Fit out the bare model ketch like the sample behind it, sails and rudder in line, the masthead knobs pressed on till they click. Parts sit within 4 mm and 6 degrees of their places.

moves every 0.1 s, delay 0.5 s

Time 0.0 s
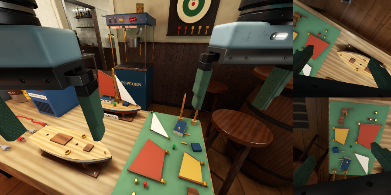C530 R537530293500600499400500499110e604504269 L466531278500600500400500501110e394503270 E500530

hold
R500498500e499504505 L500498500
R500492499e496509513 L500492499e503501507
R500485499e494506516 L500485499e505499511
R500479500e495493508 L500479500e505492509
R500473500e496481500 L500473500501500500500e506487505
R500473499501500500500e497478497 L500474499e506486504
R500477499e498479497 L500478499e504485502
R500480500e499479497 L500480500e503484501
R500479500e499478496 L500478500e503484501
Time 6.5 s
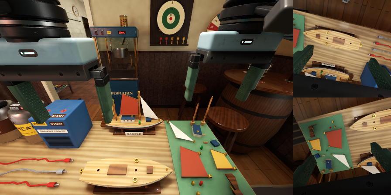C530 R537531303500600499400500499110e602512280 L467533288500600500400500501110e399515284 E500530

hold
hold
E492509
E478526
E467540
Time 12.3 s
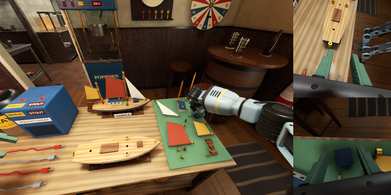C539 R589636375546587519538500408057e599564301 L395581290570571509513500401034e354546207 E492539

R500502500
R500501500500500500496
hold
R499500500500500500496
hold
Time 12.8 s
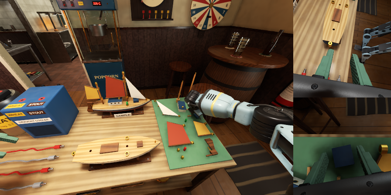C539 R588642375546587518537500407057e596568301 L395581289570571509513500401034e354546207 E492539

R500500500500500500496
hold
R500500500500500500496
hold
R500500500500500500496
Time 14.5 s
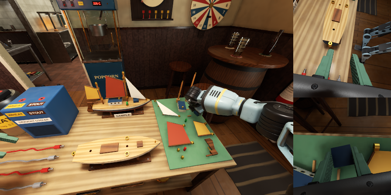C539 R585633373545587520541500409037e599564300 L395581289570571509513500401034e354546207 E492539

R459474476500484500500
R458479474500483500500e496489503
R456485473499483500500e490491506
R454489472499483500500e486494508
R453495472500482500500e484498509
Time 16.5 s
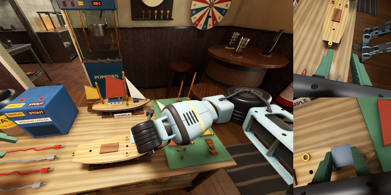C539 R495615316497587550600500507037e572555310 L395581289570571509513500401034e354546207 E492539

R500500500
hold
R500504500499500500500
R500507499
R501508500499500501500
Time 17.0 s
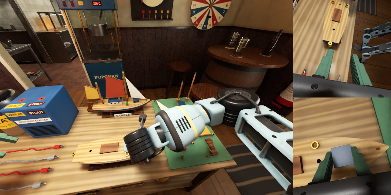C539 R490617313493587550599500514037e566557310 L395581289570571509513500401034e354546207 E492539

R500506500
R500505500
R500505500
R500503500
hold
hold
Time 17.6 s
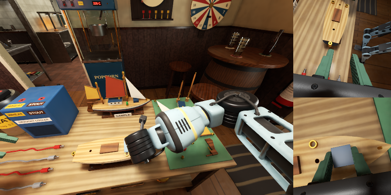C539 R491619313493587548599501514037e567559310 L395581289570571509513500401034e354546207 E492539

R500500500500500500513
hold
hold
hold
R500498500
R500489500
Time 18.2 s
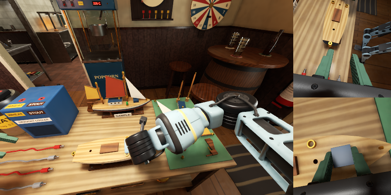C539 R491621313493587548599501514037e567560310 L395581289570571509513500401034e354546207 E492539

R502481500500499500500
R512479501500496499500
R525483502499493499496e533483499
R539492502498489499500e551486493
R549498502498487499496e564489486
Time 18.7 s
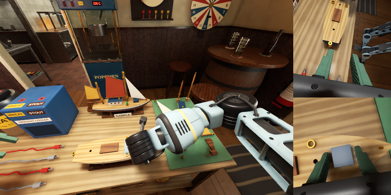C539 R491621313493587548599501514050e567560310 L395581289570571509513500401034e354546207 E492539

R553500503498486499500e570490478
R553502503498485499496e568492470
R552505503498485499500
R551511502497486499496
R547521502498487499500
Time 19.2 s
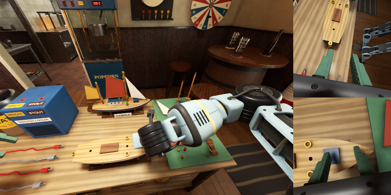C539 R500612313489588546597500524046e580553309 L395581289570571509513500401034e354546207 E492539

R542529501498488499496
R537534501498490499500e528507468
R532534502499492499496e520505475
R524527501499494499500e512503484
R515518500499496499500
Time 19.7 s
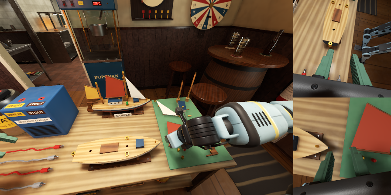C539 R528614314478590538587501549034e616550292 L395581289570571509513500401034e354546207 E492539

R507508501500498500500
hold
hold
R500501500
R500507500
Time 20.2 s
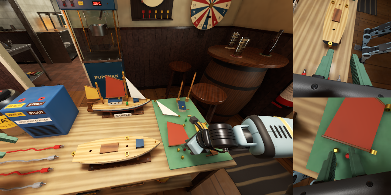C539 R546630315472591532578502563026e630553276 L395581289570571509513500401034e354546207 E492539

R499513499
R499516499
R500515500
R500512500
R500507500500500500496
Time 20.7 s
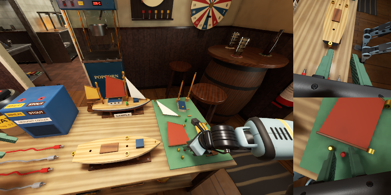C539 R548633315472591531576502564026e631553275 L395581289570571509513500401034e354546207 E492539

R500504500
R500502500500500500496
R500501500
R500500500500500500496
R500500500
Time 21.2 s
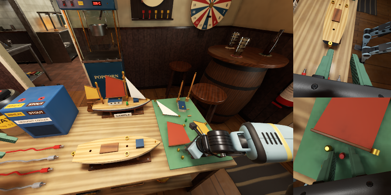C539 R548640315472591531577502564024e629557276 L395581289570571509513500401034e354546207 E492539

R500500500500500500496
hold
R500500500500500500497
R500498500
R500491500
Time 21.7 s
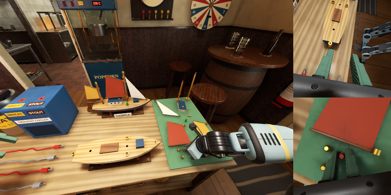C539 R548641315472591531577502564014e629557276 L395581289570571509513500401034e354546207 E492539

R499482500
R495476500500498500500
R490473501500497500500e497487505
R481469502500495499500
R474465502500493499500
R469462501500491500500
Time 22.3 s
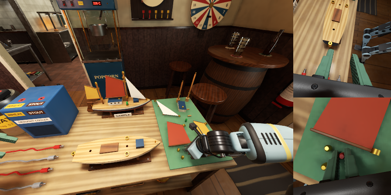C539 R548639315472591531577502564011e630557276 L395581289570571509513500401034e354546207 E492539

R467461502500490500500
R463464502499489500500e476480525
R459469502499489500500e472480527
R455477503500488500500e467485528
R455486502500487500500e464491527
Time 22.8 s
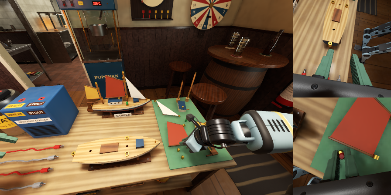C539 R540624316470591529572501570011e627551280 L395581289570571509513500401034e354546207 E492539

R461494502500489500500e468495522
R467499502500491500500
R463502502500489500500
R456506502500487500500
R451510502500486500500e455506519
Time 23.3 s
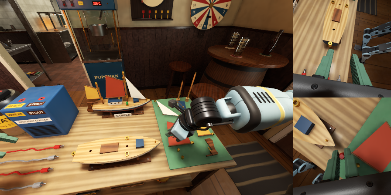C539 R520607317465591522556501583011e614542293 L395581289570571509513500401034e354546207 E492539

R451514502500486500500e454508516
R454517502500487500500e457511512
R458517502500488501500e460513509
R469515501500491500500
R480510501500494500500
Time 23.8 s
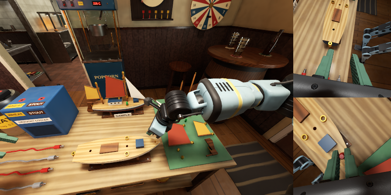C539 R499606318462591514537501593011e595541304 L395581289570571509513500401034e354546207 E492539

R490503501
hold
R500500500
hold
R500501500
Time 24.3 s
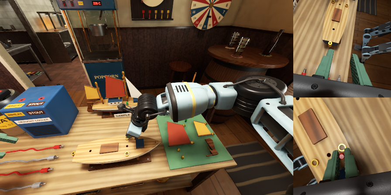C539 R476614318460592504515502599011e573547310 L395581289570571509513500401034e354546207 E492539

R500504500500500501500
R501507501
R501507501500500501500
R500506500
R500505500
R500505500
